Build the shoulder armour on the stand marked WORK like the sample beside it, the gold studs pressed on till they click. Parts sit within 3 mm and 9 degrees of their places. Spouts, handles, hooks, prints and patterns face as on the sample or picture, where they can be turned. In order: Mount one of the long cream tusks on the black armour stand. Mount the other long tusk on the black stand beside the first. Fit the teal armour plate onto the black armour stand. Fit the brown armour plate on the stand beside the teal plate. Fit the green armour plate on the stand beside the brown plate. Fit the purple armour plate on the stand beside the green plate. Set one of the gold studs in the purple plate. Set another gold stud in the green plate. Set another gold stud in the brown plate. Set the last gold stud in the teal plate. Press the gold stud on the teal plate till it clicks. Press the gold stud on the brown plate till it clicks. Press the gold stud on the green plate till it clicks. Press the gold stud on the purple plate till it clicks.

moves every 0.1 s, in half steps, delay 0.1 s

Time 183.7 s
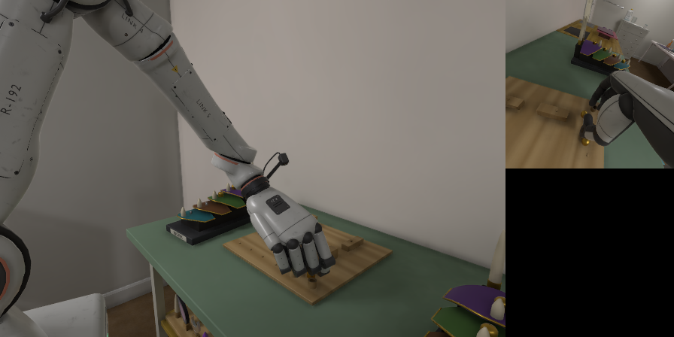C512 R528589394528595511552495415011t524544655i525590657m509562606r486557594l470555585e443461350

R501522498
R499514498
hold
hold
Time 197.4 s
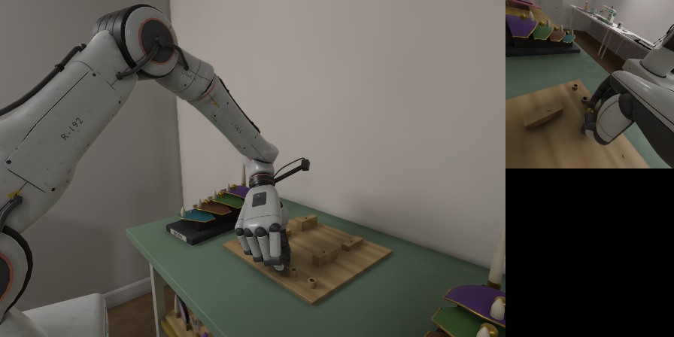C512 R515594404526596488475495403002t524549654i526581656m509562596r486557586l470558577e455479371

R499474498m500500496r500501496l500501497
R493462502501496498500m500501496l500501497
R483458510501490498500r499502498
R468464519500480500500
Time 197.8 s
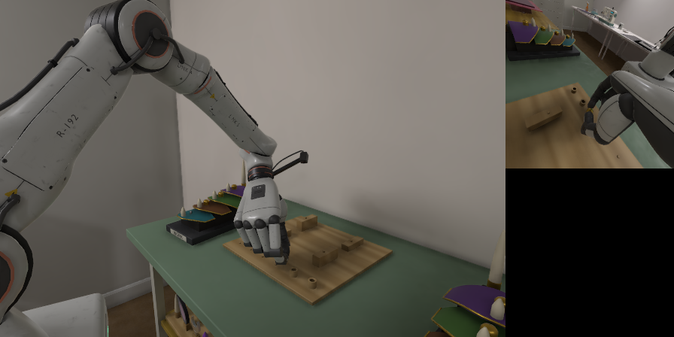C512 R515588404527596489477495403002t524549654i526581656m509563591r486558581l469559573e453476370

R456474526500472500500
R449480530500470500500m500501499r500502498
R448480532500472500500
R451480528500472500500
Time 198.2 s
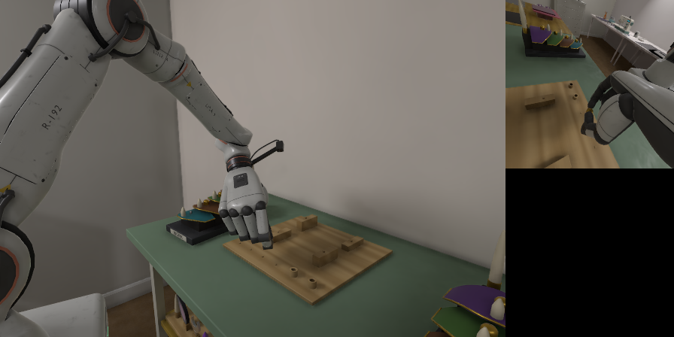C512 R505583411529596495497495400002t524549654i526581656m509564589r486560580l469559572e445471367

R458482526500470500500
R458482526500468500500
R453480529499466502500
R448478532499464502500
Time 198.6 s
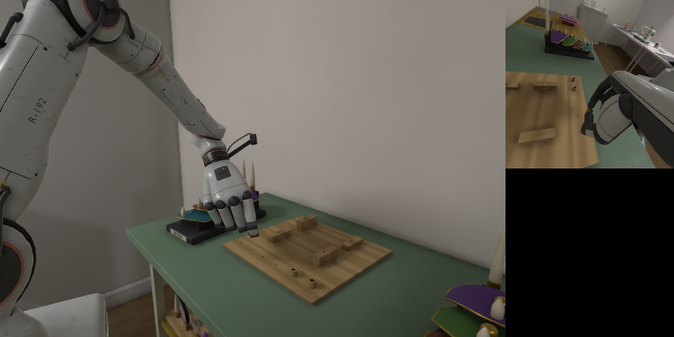C512 R495579418529596501521495402002t524549654i526581656m509564589r486561579l469559572e437467365

R448478532502464501500
R448478532502466501500
R448478534500466500500
R450478532500466500500
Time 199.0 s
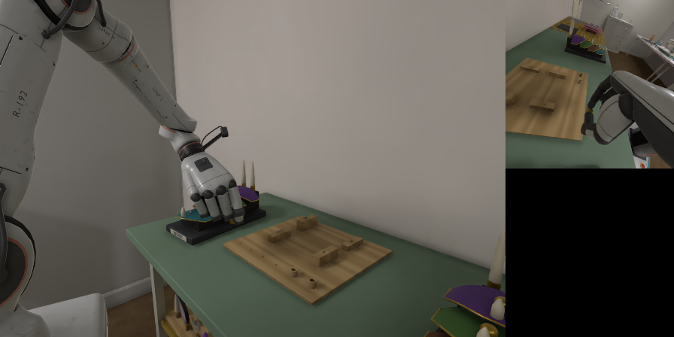C512 R484574426528596509546495411002t524549654i526581656m509564589r486561579l469559572e430463360

R448478532502466501500
R451480530502466501500
R453480531500464500500
R457484528500464500500
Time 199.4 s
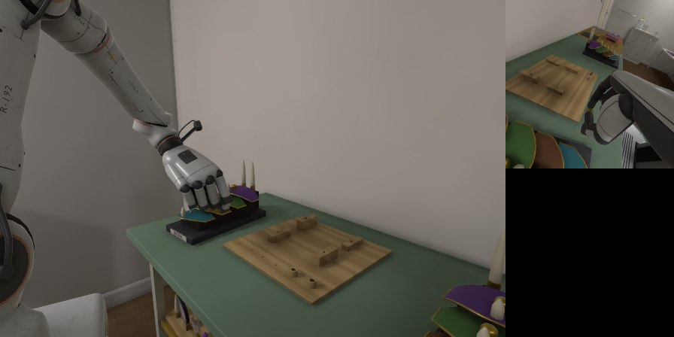C512 R473570433524596516568495427002t524549654i526581656m509564589r486561579l469559572e424460355

R465488524501466502500t503510495
R467492522501468502500
R460494525502472501500
R453498531502474501500
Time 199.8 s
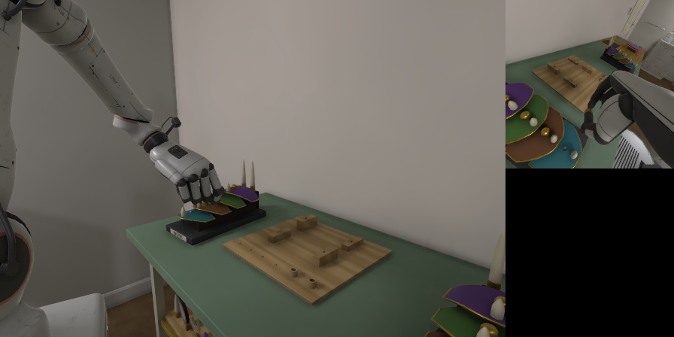C512 R464568440519596522584495446002t525549654i526581656m509564589r486561579l469559572e421458350

R444504539500468500500
R447508538500468500500
R457510528502474501500
R473508518501482502500
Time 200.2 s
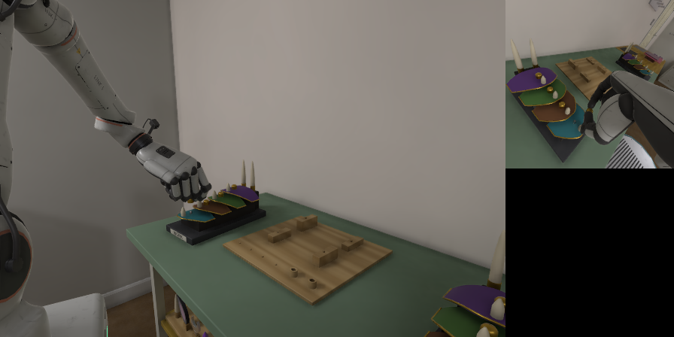C512 R452569448514596525594495466002t525549654i526581656m509564589r486561579l469559572e418458350

R488502505
hold
R501498498502500501500
hold
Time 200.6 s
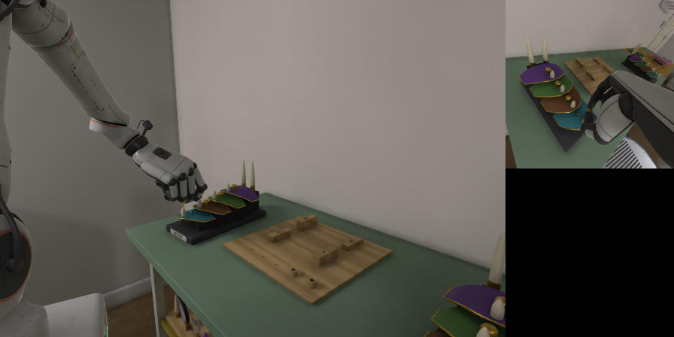C512 R450570450512596526596496471002t525549654i526581656m509564589r486561579l469559572e417458349

hold
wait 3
R505506505
R509514515
R509520519
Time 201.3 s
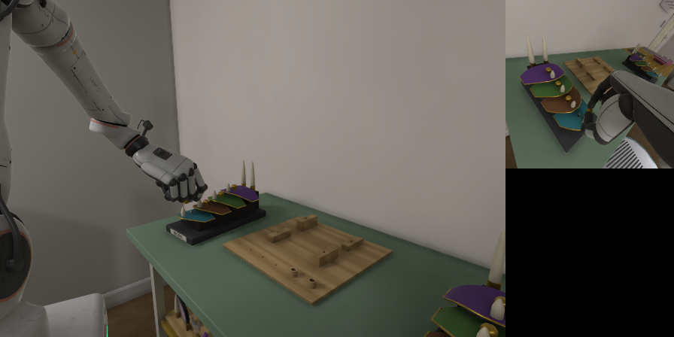C512 R450571450512596527596496471002t525549654i526581656m509564589r486561579l469559572e417458350

R508520519
R505516512
R503514503
R502514499
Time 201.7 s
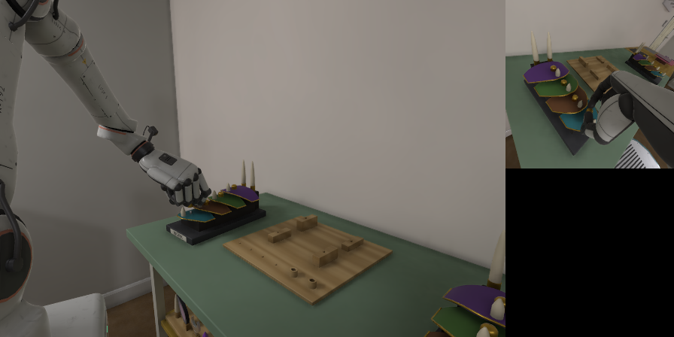C512 R451575455512596526596496471002t525549654i526581656m509564589r486561579l469559572e418460355

R501514498
R501514498
R501514498
R501508498
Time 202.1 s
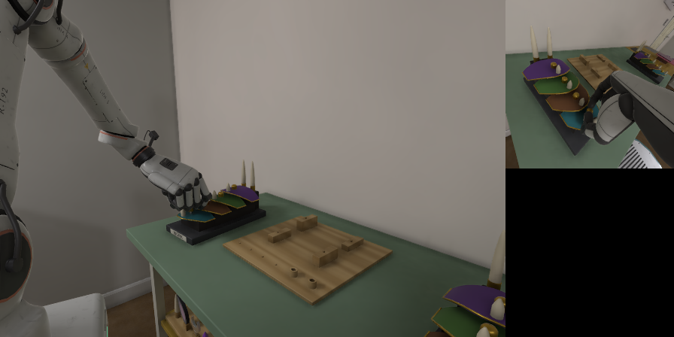C512 R452579455512596526596496471002t525549654i526581656m509564589r486561579l469559572e418461357

hold
hold
Rt501509496i500494497
Rt500503499i500498499
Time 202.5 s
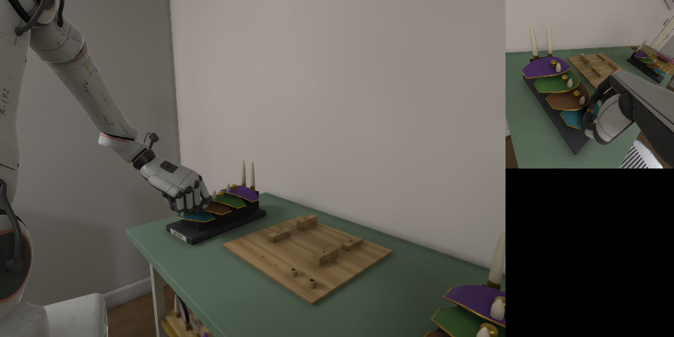C512 R452580455512596526596496471002t525549654i526581656m509564589r486561579l469559572e417461358

Rt500499500i500501500
Rt500498500
Rt500498500i500502500
Rt500497500i500502500
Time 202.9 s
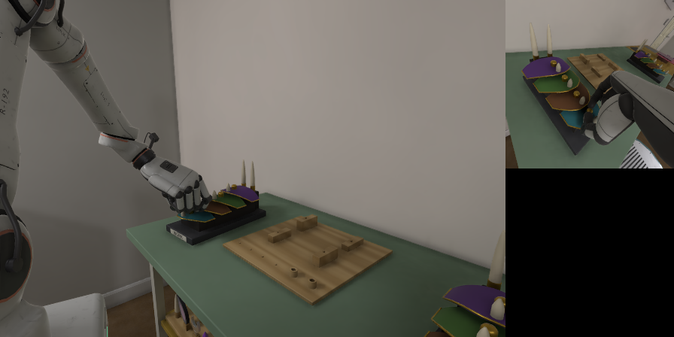C512 R452580455512596526596496471004t525548654i526582656m509564589r486561579l469559572e417461358

Rt500495501i499507500m500499503r500499502l500499502
Rt500496500m500499508
Rt499499500i499504500m500497511r500497509l501497507
Rm500498510r500498506l501498505
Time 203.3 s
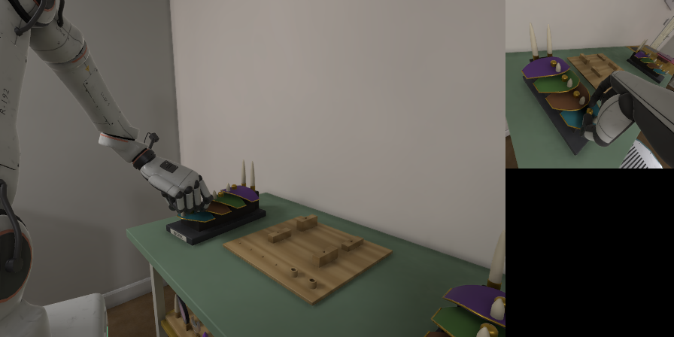C512 R452580455512596526596496471011t525543655i525588656m509563592r486560581l469558573e417461358

R501496498m500500508r500496506l501497505
R501484498m500500503r500498505l501498504
R499470498m500501503
R495458497500502500500
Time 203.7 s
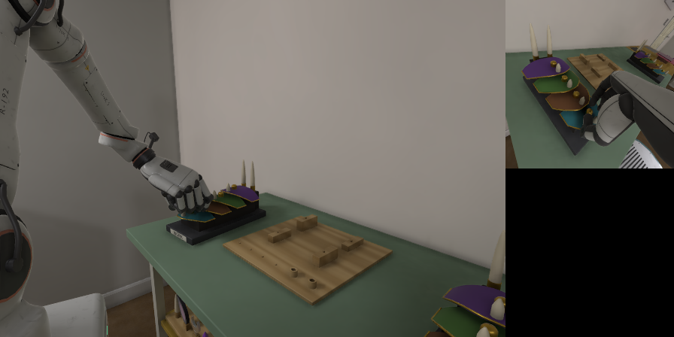C512 R452579455512596526596496471010t524544655i525589656m509562603r486556589l470555580e418461357

R486452496500506500500r500501502l501501502
R470456494500516500500r500501502
R455468490498526499500r500501502l500501502
R449478489498528499500
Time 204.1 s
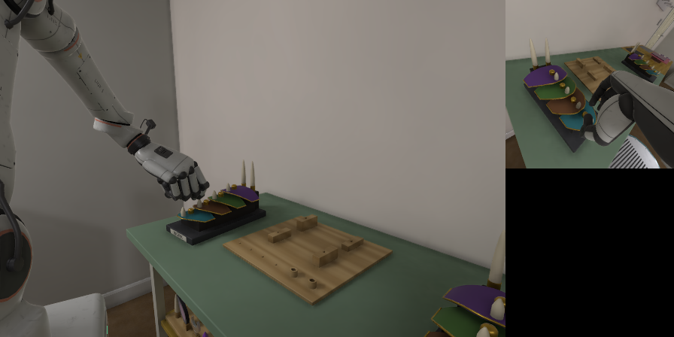C512 R448569454514596526594496465011t524544655i525589656m509562605r486557592l470555583e417460354

R449482491500528500500
R457486491500524500500
R469492492498518499500
R483496495
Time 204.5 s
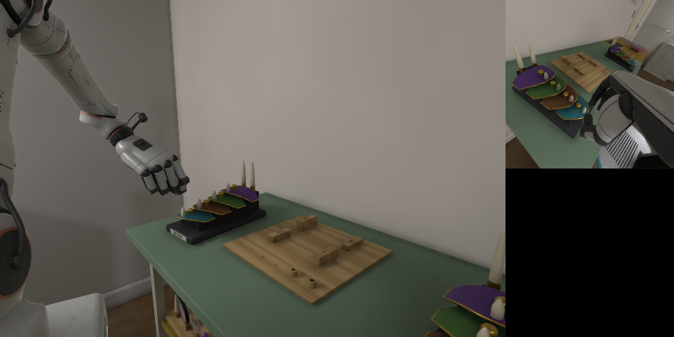C512 R438565452519595523585495447011t524544655i525589656m509562605r486557593l470555584e413462358

R497500497499502502500m500500501
hold
hold
Ri500501501
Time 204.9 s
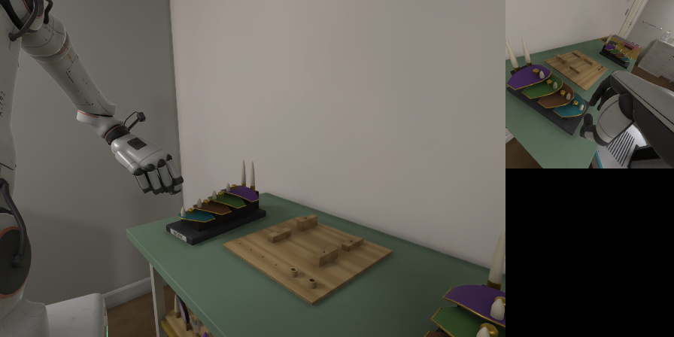C512 R436564451520596521583495444010t524544655i525589656m509562605r486557593l470555584e412463360

Rt518506503i499508504m499499506r500499502
Rt549531498i498551512m498513543r499500524l501497507
Rt565556483i501586500m495573572r494538569l496510541
Rt550574462i510591482m497637545r486611566l482559563
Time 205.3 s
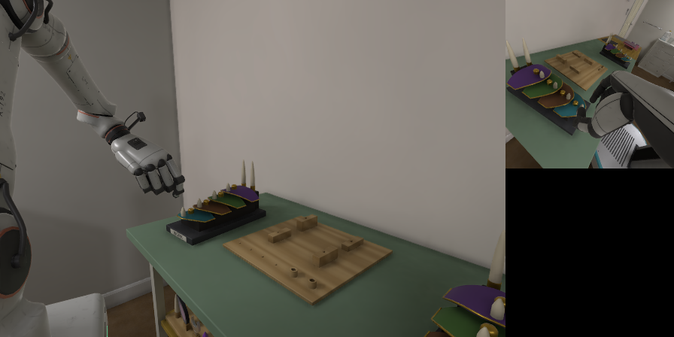C512 R436564451520596521583495444011t558560658i522620668m507565633r486555608l471553589e412463360

Rt512575450i514558475m499635499r490639522l468608535
Rt489551464i511524483r495608477l476606495
Rt486524484i506511490r502535483l493561475
Rt492501503i497491509m500499500r501505496l501517488
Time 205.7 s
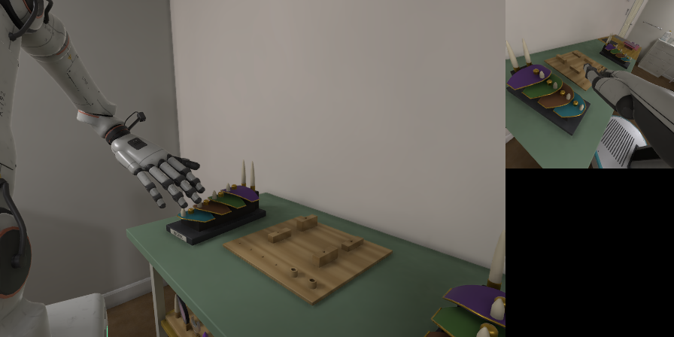C512 R436564451520596521583495444039t586643607i536697644m506710654r475697647l442663631e412463360

Rt496480514i488449534m499448524r501469519l502493506
Rt485460519i486401539m500378508r505400513l508445523
Rt469443511i493388521m503367457r509368464l521396497
Rt456439494i499425503m504410433r509402433l523400454
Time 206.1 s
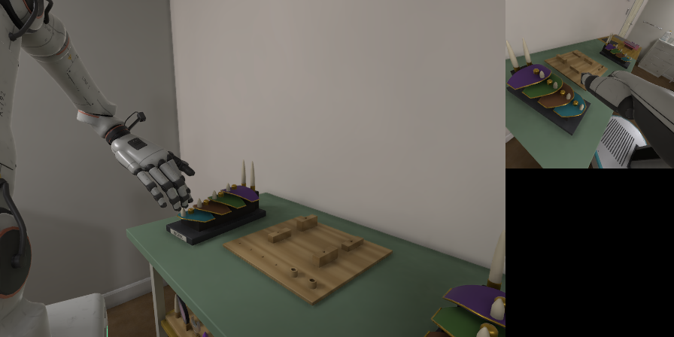C512 R436565451520596521583495444000t573617624i523627682m505619674r479626670l449636645e412463360

Rt466457491i502467496r504462433l508441443
R501498498t480476494i500492498m501495484r501496470l506486463
Rt493495497i500495499m500499492l505500490
Rt496497497i500493498l502501494
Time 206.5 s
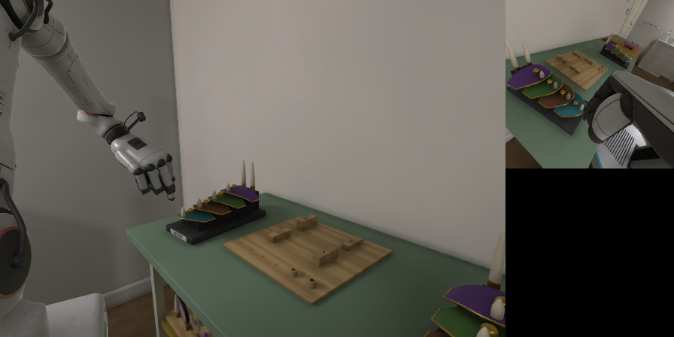C512 R436564451520596521583495444000t533565617i524574679m509562611r485557595l467553590e412463360

Rm500500496l502502495
hold
hold
R516500502495494497500
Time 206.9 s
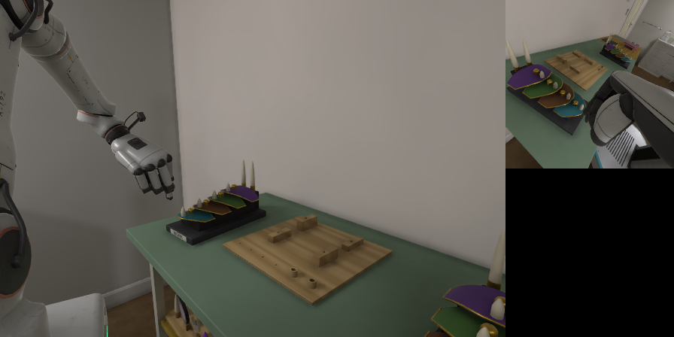C512 R436564451520596521583495444000t530563614i524568677m509562606r485557594l469555585e412463360

R533502507489488493500
R549504511484484490500
R555508512483482487500
R545516510486486490500
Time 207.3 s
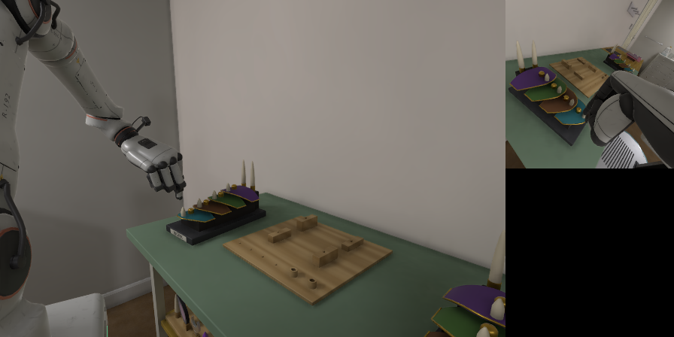C512 R444565453523596514587486453000t530563614i524568677m509562606r485557594l469555585e413464362

R530524506492490492500
R512528501497494495500
R504530499
R501524498
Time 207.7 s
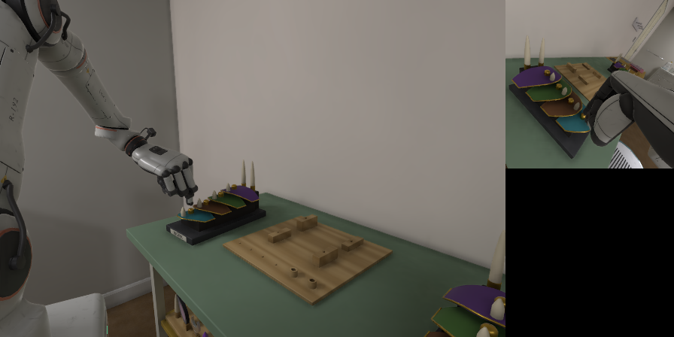C512 R449571454527596510589479460000t530563614i524568677m509562606r485557594l469555585e414466366

R499520498
R499520496
R499528496
R499534496
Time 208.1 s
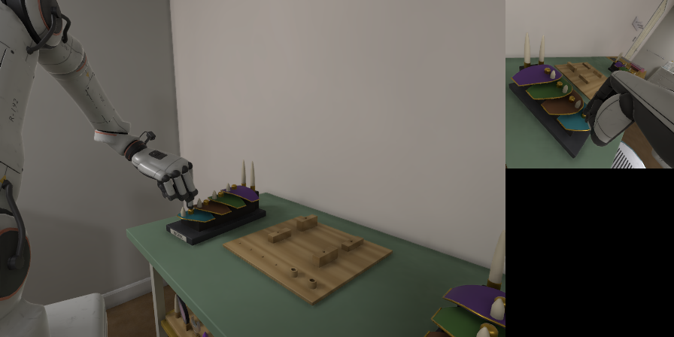C512 R449573454528595511589479460000t530563614i524568677m509562606r485557594l469555585e413467367

R501540496
R502542494
Ri500498499
hold
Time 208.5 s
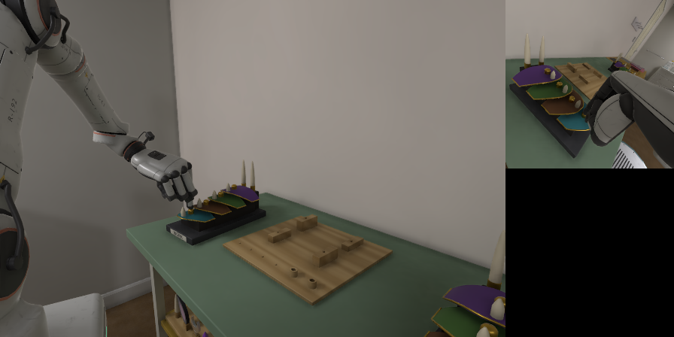C512 R449573454529595512589478460000t530563614i524569677m509562606r485557594l469555585e413467368

Ri500499500
R501538496i500501501
R501526496
R501510496i500499500
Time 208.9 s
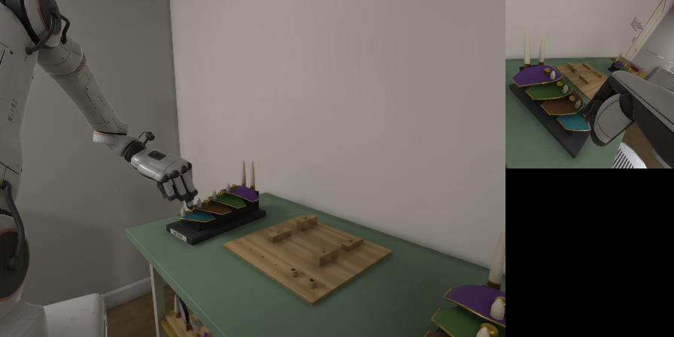C512 R449573454529595512589478460000t530563614i524569677m509562606r485557594l469555585e413467368

R503486497i500497499
R504458499
R515444512i500499500
R526454526i500502501
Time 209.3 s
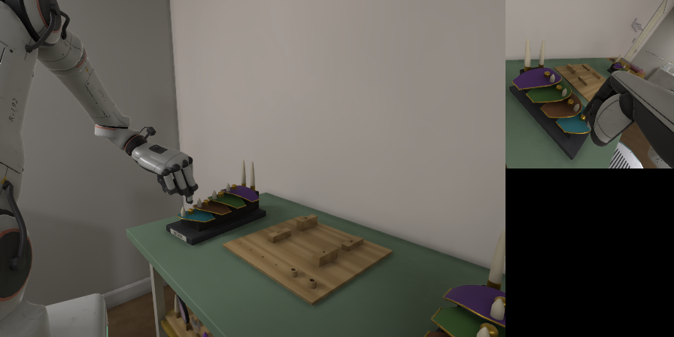C512 R450567455527596510589479460000t530563614i525566676m509562606r485557594l469555585e414466366

R538478537
R541494542
R532512529
R519522515
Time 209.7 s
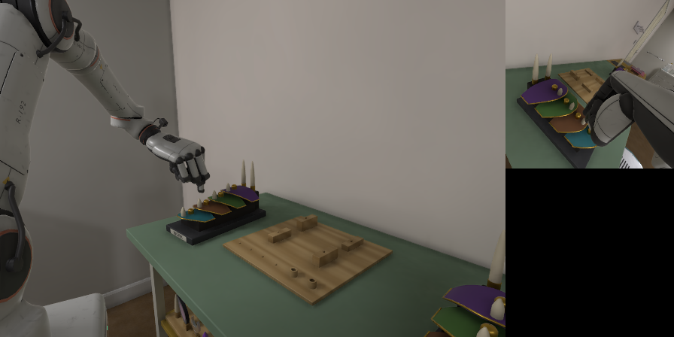C512 R458563463527596510589479460000t530563614i525567677m509562606r485557594l469555585e416468369

R507526504
R502528501
R501524498
R499520496
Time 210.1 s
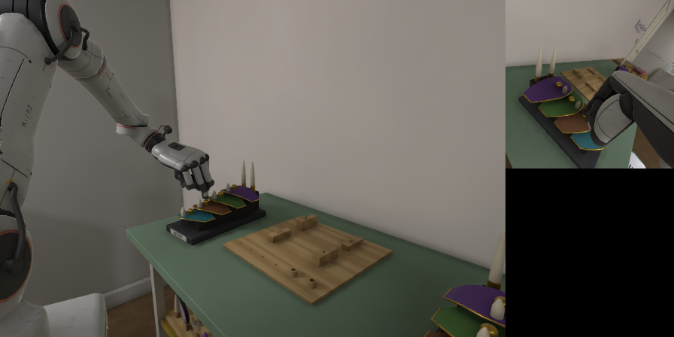C512 R459569464527596510589479460000t530563614i525567677m509562606r485557594l469555585e417471373

R499526496
R499532496i499501500
R499538496
R500544494i499502501
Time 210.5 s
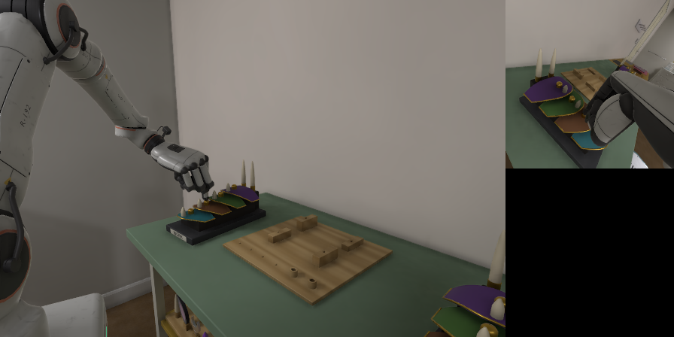C512 R459570465528595512589479460000t530562614i525567677m509562606r485557594l469555585e417471373

R500544494i499503501
hold
Ri499500500
Ri500499500
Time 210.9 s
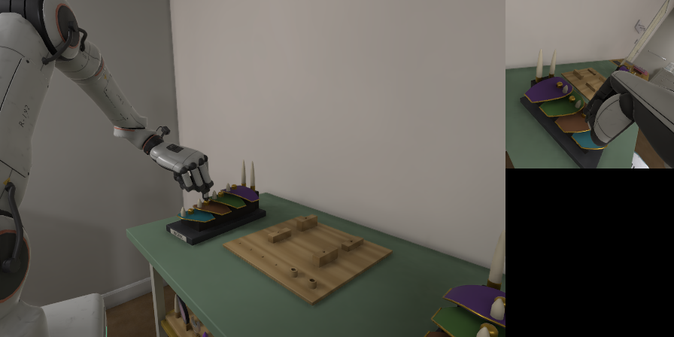C512 R459570465529595512589478460000t530563614i524570677m509562606r485557594l469555585e416471373

R504544493i500498499
R503532495
R503516495
R501488496i500497499
R502462499i501495499
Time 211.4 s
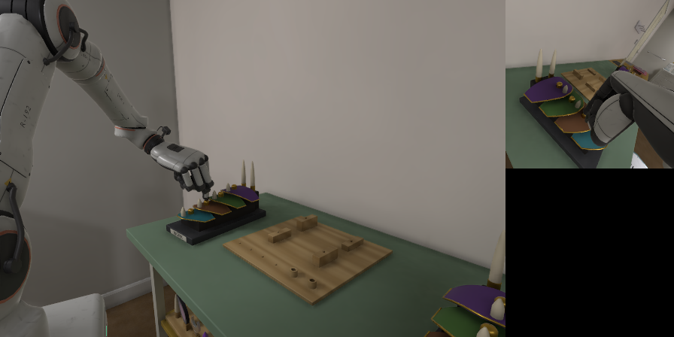C512 R459569465528595511589478460000t530563614i524569677m509562606r485557594l469555585e417471373

R513444512i500498500
R527450524i500501500
R538474535
R543494540
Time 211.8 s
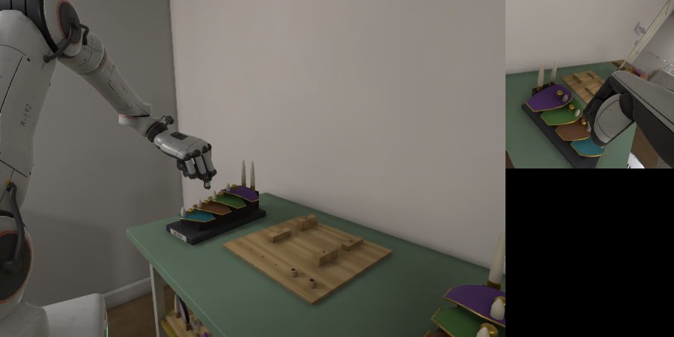C512 R462561467527596510589479460000t530563614i525566676m509562606r485557594l469555585e418470372

R533512531
R518524517
R507528506
R501526498
